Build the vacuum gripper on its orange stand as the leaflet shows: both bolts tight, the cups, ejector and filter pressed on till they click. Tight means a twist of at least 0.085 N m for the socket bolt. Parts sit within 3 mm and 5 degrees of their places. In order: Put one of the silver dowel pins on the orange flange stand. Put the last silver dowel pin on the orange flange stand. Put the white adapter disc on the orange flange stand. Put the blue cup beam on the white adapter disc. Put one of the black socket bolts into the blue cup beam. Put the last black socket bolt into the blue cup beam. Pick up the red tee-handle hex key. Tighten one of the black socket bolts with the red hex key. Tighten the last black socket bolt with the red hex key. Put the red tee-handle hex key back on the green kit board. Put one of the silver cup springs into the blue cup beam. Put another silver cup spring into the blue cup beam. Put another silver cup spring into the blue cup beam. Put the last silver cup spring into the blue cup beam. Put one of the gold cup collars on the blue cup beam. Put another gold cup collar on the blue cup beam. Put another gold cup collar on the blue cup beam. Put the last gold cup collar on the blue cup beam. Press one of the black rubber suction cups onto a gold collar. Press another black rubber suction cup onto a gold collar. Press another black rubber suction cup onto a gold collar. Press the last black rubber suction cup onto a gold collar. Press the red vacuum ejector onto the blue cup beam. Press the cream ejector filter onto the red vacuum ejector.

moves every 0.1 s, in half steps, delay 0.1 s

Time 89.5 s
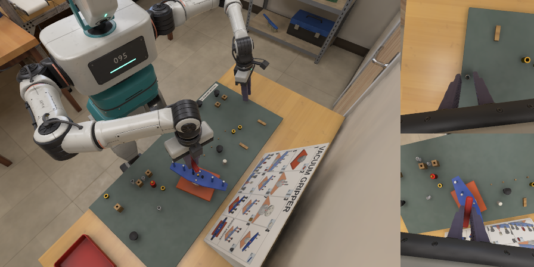C558 R495672329500600500589500545015e421613319 L555705428519598492462500408030e527629507

R498506502500610500500
R500506500500608502500
R500506500502608502500
R498506500500610500500
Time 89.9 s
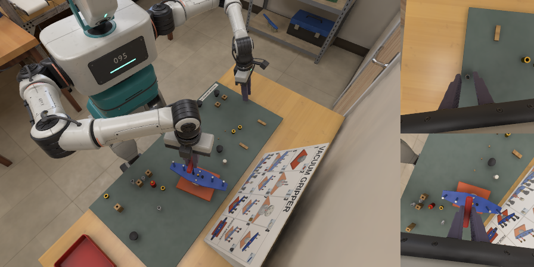C558 R495672329500600499594500467015e421611320 L555705428520598492462500408030e527629507

R498506502500610500500
R500506500500608500500
R500506500500608500500
R500506500500610500500
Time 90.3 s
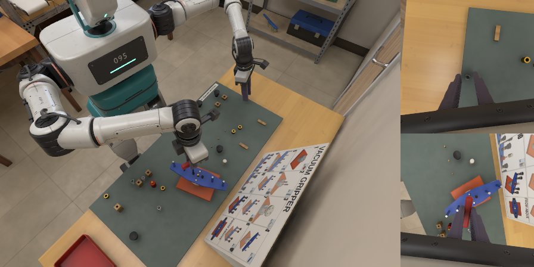C558 R495672329500600499541499409015e421609320 L555705428520598492462500408030e527629507

R500506500500610500500e499486504
R500506500500610500500
R500506500500608500500
R500506500500608500500
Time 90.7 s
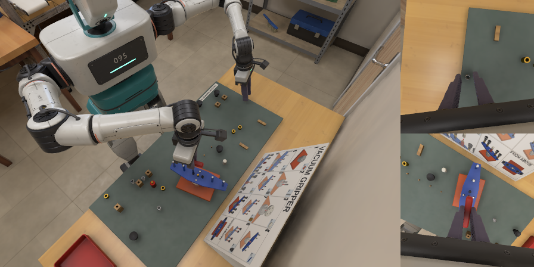C558 R495672329500600500462500408015e421606321 L555704428520598492462500408030e527629507

R500506500500610500500
R500506500500610500500
R500506500500608500500
R500506500500608502500
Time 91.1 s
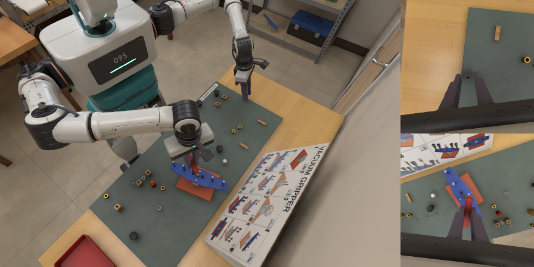C558 R495672329500600500407500464015e420604322 L555705428520598492462500408030e527629507

R500506500500610502500e503482512
R498506500500610500500
R498504500500610500500
R500504500500602502500
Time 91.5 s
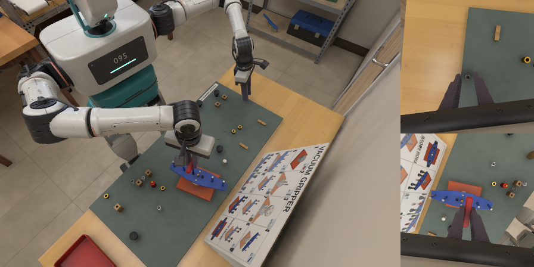C558 R495672329501600500410501543015e420600323 L555705428519598492462500408030e527629507

R500504500500564502500
hold
hold
hold
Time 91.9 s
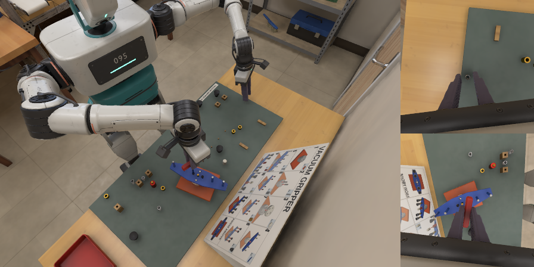C558 R495672329501600500440501580015e420599325 L555705428520598492462500408030e527629507

R498500500
R498498500
R498494500
R498490500500494502500
R500492500500456502500
R502498500500414502500
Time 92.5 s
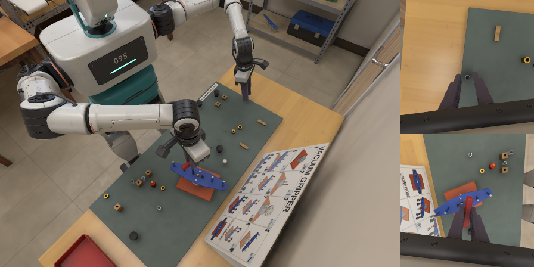C558 R495671329500600500439500579015e420598325 L555705428519598492462500408030e527629507

R500500500500396500500
R500500500500394500500
R500500500500394498500
R500500500500394500500
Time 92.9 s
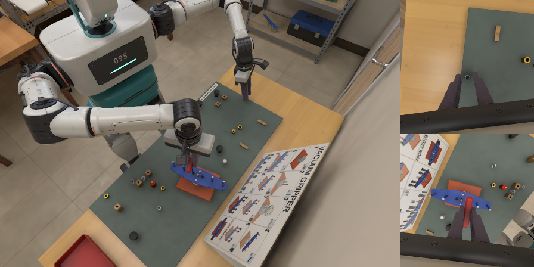C558 R495671329500600500402500519015e421601323 L555705428519598492462500408030e527629507

R500500500500392500500
R500500500500392500500
R500500500500394500500
R500500500500394500500
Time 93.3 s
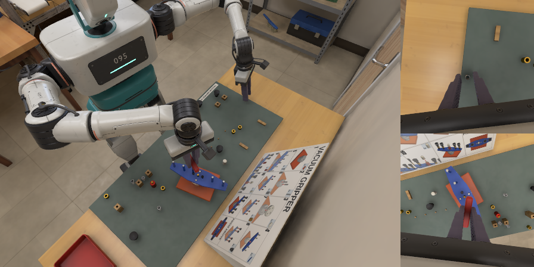C558 R495671329500600500419500442015e421605322 L555705428519598492462500408030e527629507

R500500500500394500500
R500500500500392500500
R500500500500392500500e502506498
R500500500500394500500
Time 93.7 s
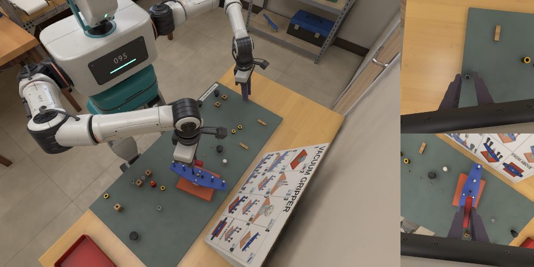C558 R495671329500600500486500401015e421607321 L555705428519598492462500408030e527629507

R500500500500394500500
R500500500500392502500
R500500500500392502500
R500500502500392500500
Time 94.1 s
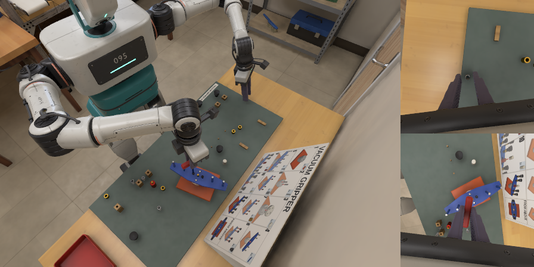C558 R495671329500600500562500421015e421609320 L555705428519598492462500408030e527629507

R500500500500394500500
R500500498500394500500
R500500500500392500500
R500500500500392500500
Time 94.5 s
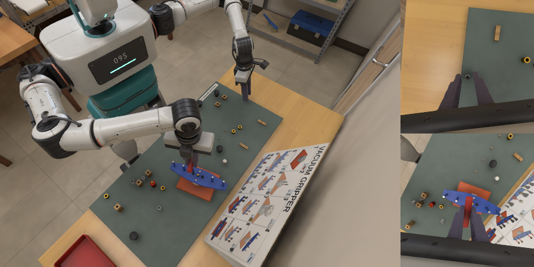C558 R495671329500600500600500490015e421611320 L555705428519598492462500408030e527629507

R500500500500394502500
R500500500500394502500
R500500502500392500500e500500500
R500500500500400500500
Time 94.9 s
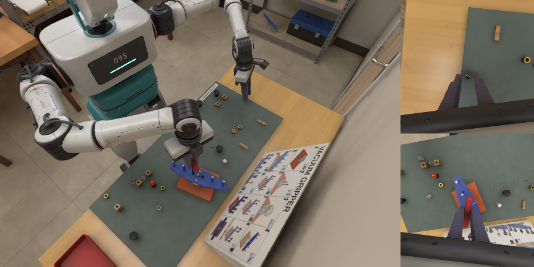C558 R495671329500600500576500565015e422613320 L555705428519598492462500408030e527629507

R500504498500438500500
R500508500500478500500
R500510500
R500512500500508500500
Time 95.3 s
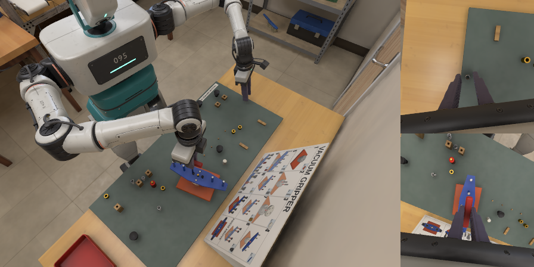C558 R495671329500600500536500593015e422614320 L555705428520598492462500408030e527629507

R500514500500546500500
R500514500500586500500
R500514500500604500500
R500514498500608500500
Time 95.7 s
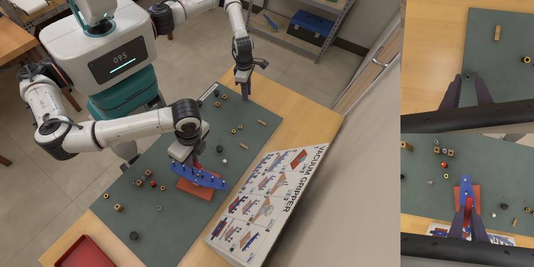C558 R495671329500600500564500577015e421613319 L555704428520598492462500408030e527629507

R500514498500610500500
R500514498500610500500
R500514498500610502500
R500514498500610502500e498492502
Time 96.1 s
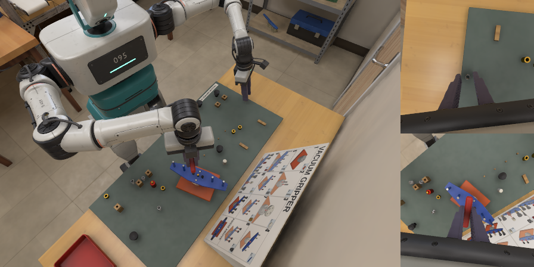C558 R495671329501600500600499507015e421612319 L555705428520598492462500408030e527629507

R498512498500610502500
R498512498498610500500
R498512500498610502500
R498512498500610502500
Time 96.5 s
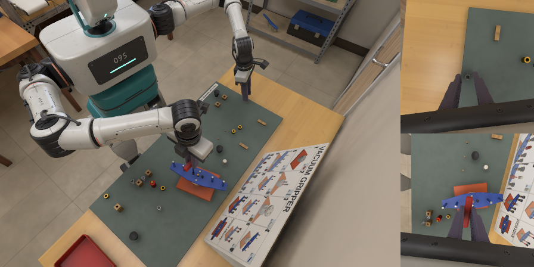C558 R496671329501600500573499432015e421610320 L555705428520598492462500408030e527629507

R498512498500608502500
R498512500500608502500
R498512500500610502500
R498512500500610502500
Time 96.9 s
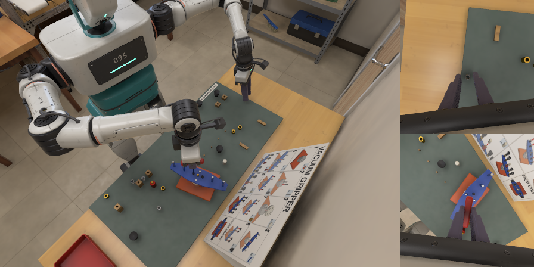C558 R496671329501600500502500400015e421608320 L555704428520598492462500408030e527629507

R498512500500610502500e497488505
R498512500500610502500e499486506
R498512500500608502500
R498512500502608502500
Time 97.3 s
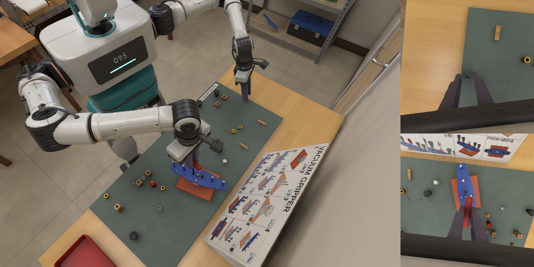C558 R496671329501600499428500430015e420605321 L555705428520598492462500408030e527629507

R498512502502610502500
R498512502500610502500
R498512502500610502500
R498512502502610500500
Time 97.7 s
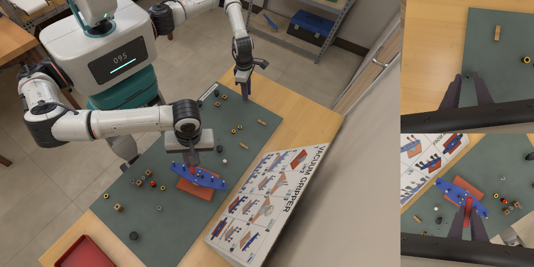C558 R495671329500600499400500504015e421603323 L555704428520598492462500408030e527629507

R498512502502608500500
R500512502502602502500
R500512502500564502500
R500512502500524500500
